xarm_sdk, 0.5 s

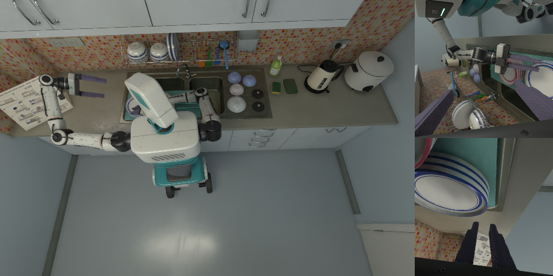R 413 290 108, 21 79 -57, -96 26 0, 22. L 402 362 398, 8 -86 -50, -5 50 -86, 128. Base. Camera -391 -174 1350, 39 -3 -92, -12 -99 -2
right.set_servo_cartesian([412.6, 289.5, 107.8, -180.0, 55.0, -105.2])
right.set_gripper_position(149)
left.set_servo_cartesian([401.9, 361.9, 398.2, -120.3, 0.0, -174.9])
left.set_gripper_position(850)
base.move(0.0, 0.0, 0.0)

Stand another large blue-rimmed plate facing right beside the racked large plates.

right.set_servo_cartesian([413.0, 292.0, 96.2, -179.7, 55.1, -105.0])
left.set_servo_cartesian([401.7, 362.1, 398.2, -120.2, 0.0, -174.9])
base.move(-0.1, 0.0, 0.0)
